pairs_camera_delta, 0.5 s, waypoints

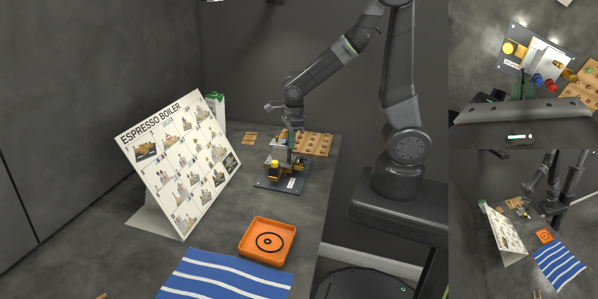R 241 -18 1116, 3 88 47, -12 -47 88, 4. Base. Camera 664, -4 -88 -46

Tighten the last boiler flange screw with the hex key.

position x=-4 y=-78 z=-37 rotation rx=+0.3 ry=+7.6 rz=+4.0 grip=-4 | base forward=+0 left=+0 turn_left=+0.0
